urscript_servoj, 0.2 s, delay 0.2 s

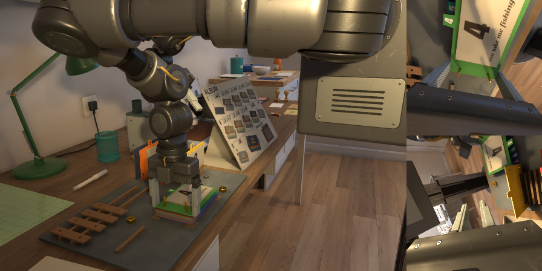R joints 109 0 -140 72 -37 81 93, 474 -57 225, -73 20 -65, 65 -5 -76, 25. L joints 95 16 -125 118 -58 -11 101, 409 148 46, 0 0 -100, -100 -7 0, 99. Torso joints 711. Base. Camera 9 701 422, 48 -83 -29, -87 -49 -2
servoj([1.8958, -0.0036, -2.4348, 1.2515, -0.6507, 1.4213, 1.6229]) # right
rq_move(198) # right
servoj([1.6494, 0.2809, -2.1813, 2.0564, -1.0104, -0.1944, 1.7688]) # left
rq_move(26) # left
set_torso([0.711])
set_base([0.000, 0.000, 0.0000])

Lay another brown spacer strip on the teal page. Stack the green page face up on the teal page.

servoj([1.6414, 0.2798, -2.1832, 2.0505, -1.0078, -0.2001, 1.7639]) # left
rq_move(51) # left
set_base([0.000, 0.000, -0.0001])
